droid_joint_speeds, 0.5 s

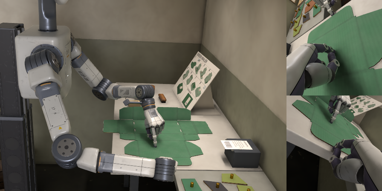R joints 24 43 -18 66 105 -81 -90, 524 -323 -12, 7 35 -93, 19 91 36, 0, tips 32 78 94, 28 105 123, 5 40 64, -10 38 59, -22 38 55. L joints 34 14 -49 95 44 -68 -21, 510 -44 11, 9 0 -100, -34 94 -3, 0, tips 33 -78 94, 28 -109 122, 5 -40 64, -10 -37 59, -21 -37 54. Torso joints 694. Base. Camera 348 -1442 745, 7 93 -35, 100 -6 5

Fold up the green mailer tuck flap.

[-0.02, -0.07, 0.11, -0.15, 0.18, -0.09, -0.17, 1.00, 0.000, 0.000, 0.000, 0.001, 0.004, -0.002, 0.000, 0.000, 0.000, 0.000, 0.000, 0.000, 0.000, 0.000, 0.000, 0.00, 0.00, 0.00, 0.00, -0.01, 0.00, 0.00, 1.00, 0.000, 0.000, 0.000, 0.000, -0.003, -0.002, 0.000, 0.000, 0.000, 0.000, 0.000, 0.000, 0.000, 0.000, 0.000, 0.000, 0.000, 0.000, 0.000]
